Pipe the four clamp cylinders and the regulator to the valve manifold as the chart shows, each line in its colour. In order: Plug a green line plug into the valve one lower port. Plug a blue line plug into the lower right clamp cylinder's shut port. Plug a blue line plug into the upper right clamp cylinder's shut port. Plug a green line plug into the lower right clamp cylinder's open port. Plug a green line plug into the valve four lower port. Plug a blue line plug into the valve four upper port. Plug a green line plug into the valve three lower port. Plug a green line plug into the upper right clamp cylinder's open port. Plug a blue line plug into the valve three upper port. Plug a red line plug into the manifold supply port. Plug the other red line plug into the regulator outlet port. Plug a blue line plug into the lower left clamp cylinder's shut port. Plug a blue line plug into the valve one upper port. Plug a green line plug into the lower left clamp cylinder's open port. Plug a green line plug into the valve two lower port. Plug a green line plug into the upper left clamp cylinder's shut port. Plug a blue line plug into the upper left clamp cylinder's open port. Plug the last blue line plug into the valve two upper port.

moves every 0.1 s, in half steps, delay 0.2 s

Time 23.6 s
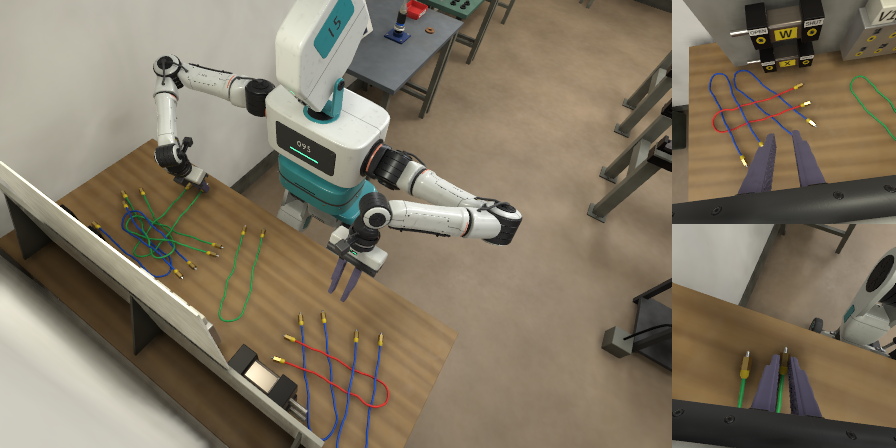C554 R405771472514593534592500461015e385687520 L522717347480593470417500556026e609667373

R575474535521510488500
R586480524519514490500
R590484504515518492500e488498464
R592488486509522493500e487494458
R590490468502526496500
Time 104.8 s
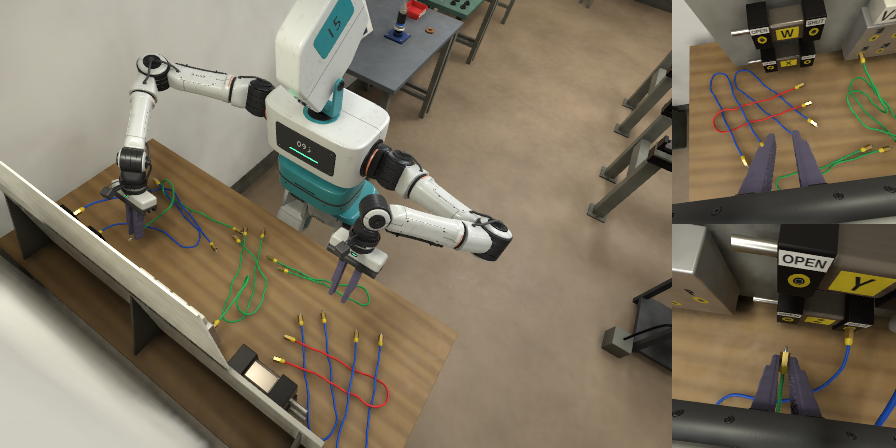C554 R369755406480594471417499556015e382674498 L522717346480593470417500556026e607677368

R491512489e502494486
R493504491e501494490
hold
hold
hold
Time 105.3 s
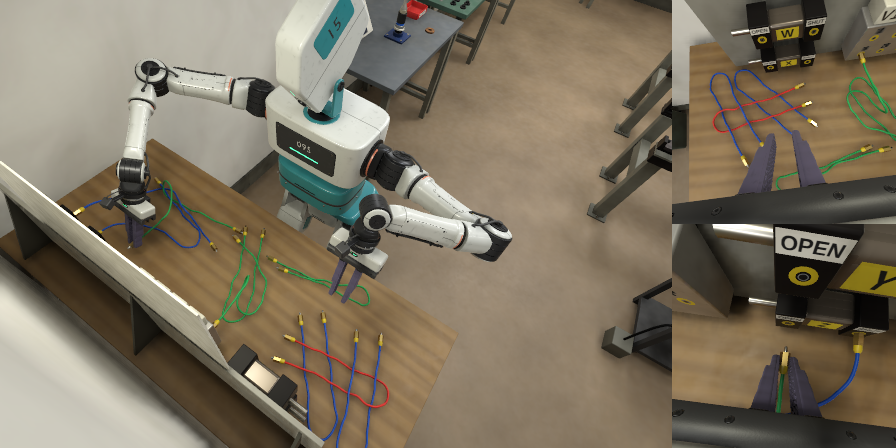C554 R367761403480594471417500556015e382675494 L522717346480593470417500556026e607677368

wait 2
R495500491500502500500
R490500481
R485500472
R484500468500500498500
R483498472
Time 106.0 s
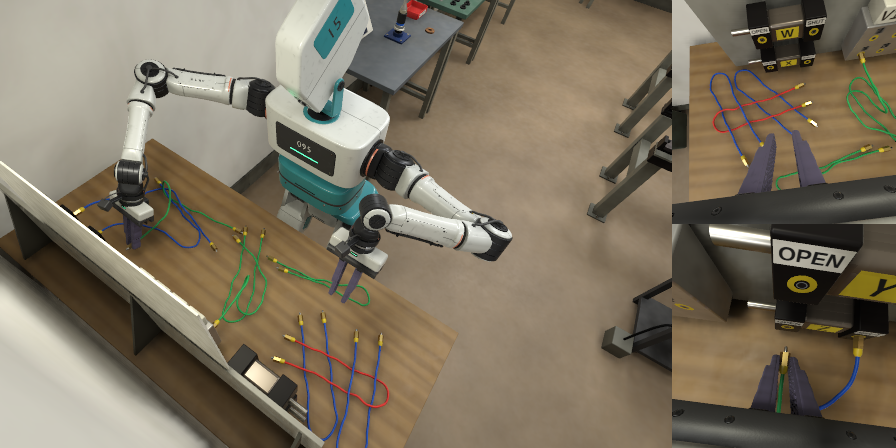C554 R366761400480594472418499557015e382675490 L522717346480593470417500556026e607677368

R484498478
R486496478
R486496480
R486496480
R486496480
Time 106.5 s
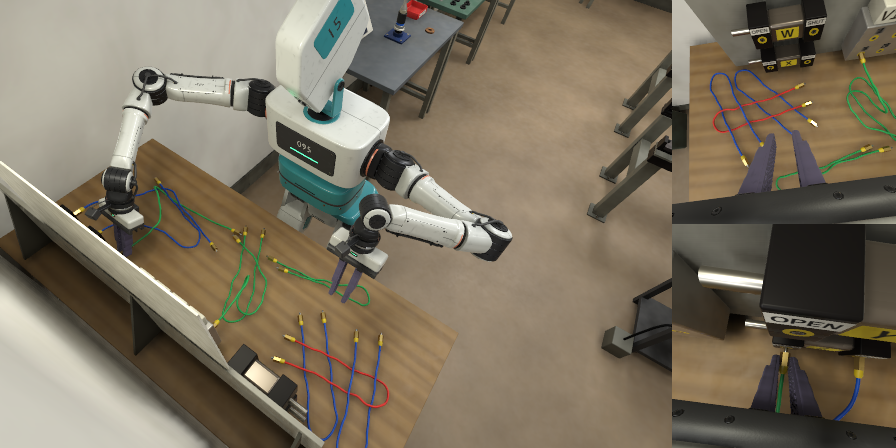C554 R362761394481594473418500557015e383676483 L522717347480593470417500556026e607677368

R486496482
R491496487
R495498493
R498500498
R500500500
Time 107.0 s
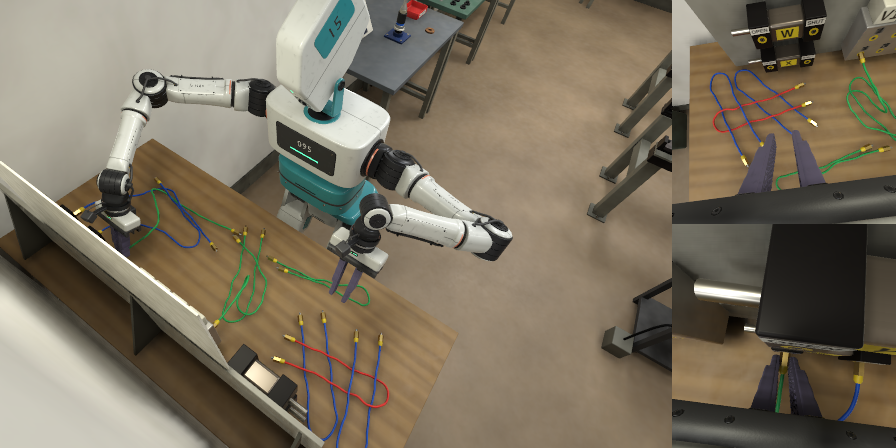C554 R361761393482595474418500557015e383676482 L522717347480593470417500556026e607677368

hold
hold
hold
hold
hold
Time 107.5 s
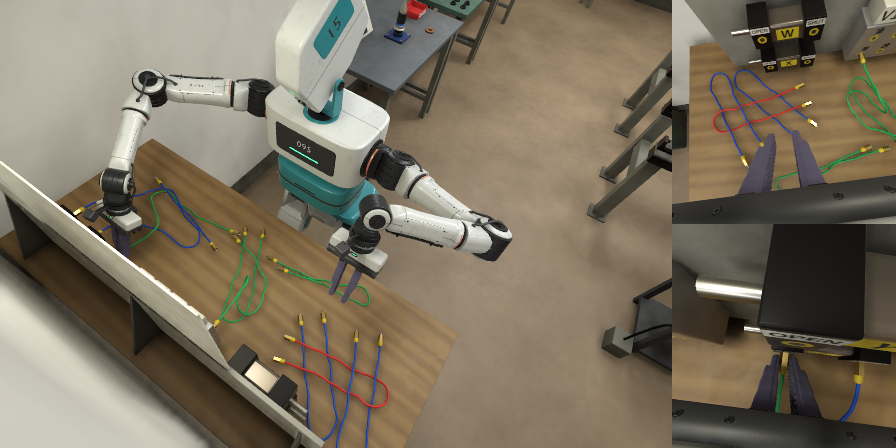C554 R361761393481594472418500557015e383676483 L522717346480593470417500556026e607677368

R500500500498500500511 L491506507500506500500
R500498500 L480512518502514498500
R502492502 L462522532502526498500
R504480504 L449530544502536496500
R509458511 L437538557504546496500
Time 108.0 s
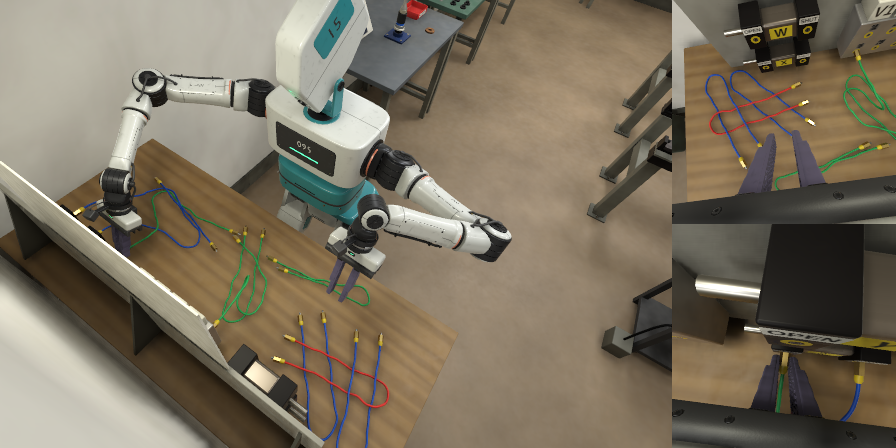C554 R361761393481594471418501557015e383676484 L519719349479594473421500562026e604677366

R510444517 L426542566504552496500
R512434519e503468525 L422546570505556494500e432492464
R514426520502500500500 L422546570505556494500
R516420522 L424544568505556494500
R515420524 L426544566503556494500
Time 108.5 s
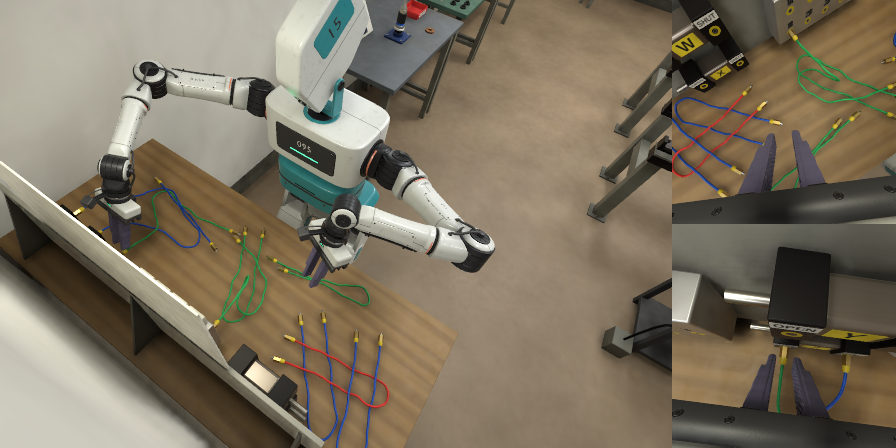C554 R364747397480594471418501557026e383670491 L499731366474596487458501591026e587675357

R517422524 L424544566501554494500
R519426526 L426544568501554494500e395508484
R528438533 L426544568500556496500e396512492
R541452543 L426546564500556496500e391516502
R554466553500500500500 L426546564499554494500
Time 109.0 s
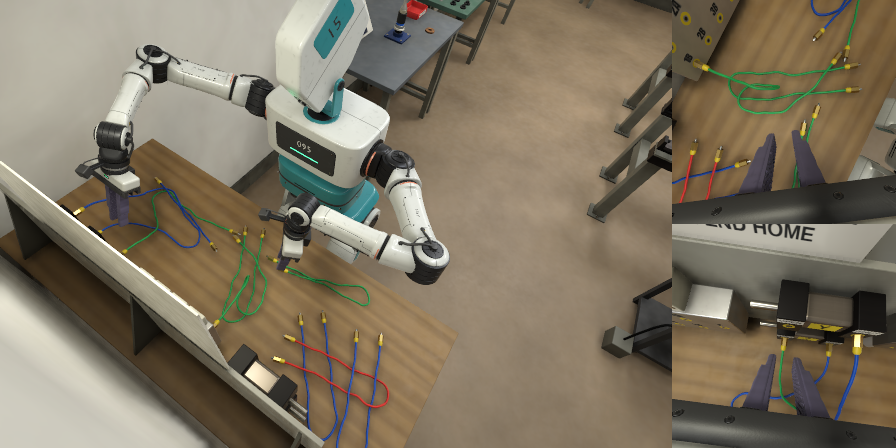C554 R369725403480594471418500557026e385664499 L479743384478598502510500599026e558678351

R566480560 L428544564497554494500
R573490567500498500500 L431544561496552496500
R575494567e510508553 L435546555498548498500
R568496560502500500500e509508543 L449544542498538498500
R557496551502500500500e506512533 L464538530498526500500
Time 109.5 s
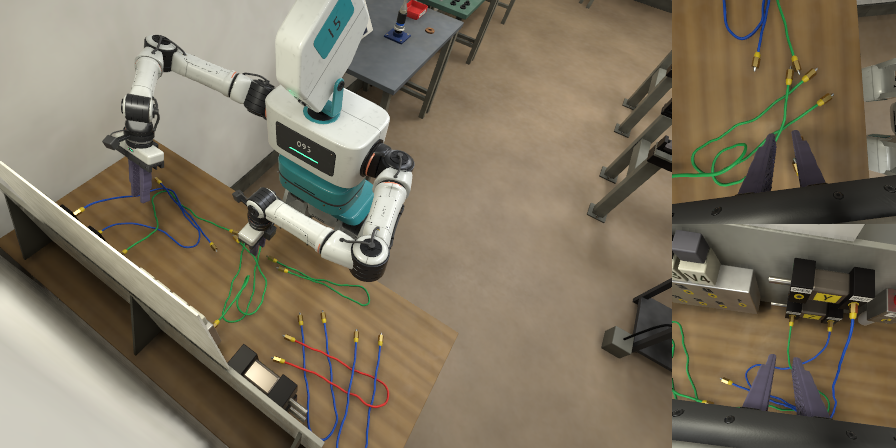C554 R386718420479593470417500556026e386666514 L459756402488599509558499581026e528684357

R540498537 L480530516498514502500
R526500523 L491520505498506502500
R513502510 L498510500500502500500
hold
hold
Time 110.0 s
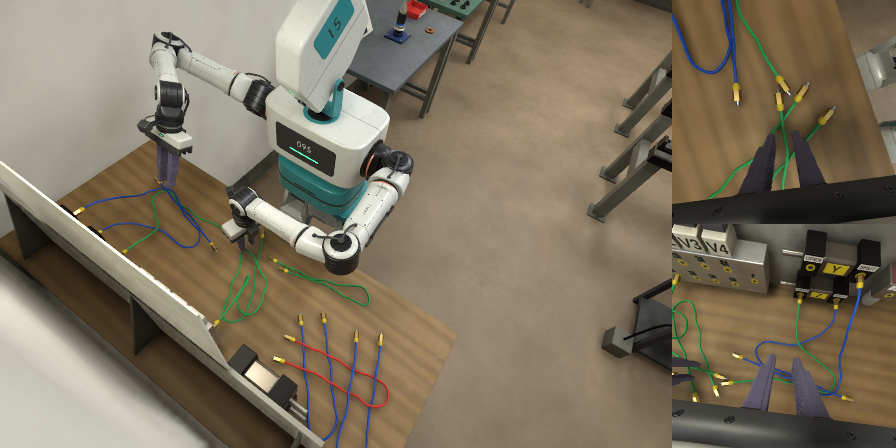C554 R397717430479593470417499556026e387669520 L452764408490599510572500570026e521688361

R500500500
hold
hold
hold
R502500498
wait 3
